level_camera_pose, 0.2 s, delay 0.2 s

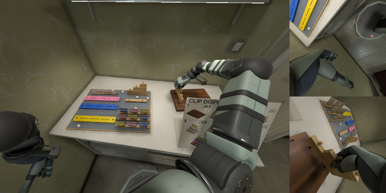R 261 481 535, 10 97 23, -99 11 -6, 9, tips 14 31 105, 18 53 103, 4 52 101, -10 64 102. L -317 381 3, -10 55 -83, 27 -78 -56, 81, tips 13 10 103, 18 -89 104, 3 -90 105, -11 -90 102. Base. Head -26 47. Camera 607, 0 73 68, 100 0 0
R565620384510597523401511494009t500500500i500500500m500500500r500500500 L421595251490555417527422444081t500500500i500500500m500500500r500500500 B500500500 E500500

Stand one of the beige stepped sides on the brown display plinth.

R565620384510597523401511494000t500518494i499493497m500493497
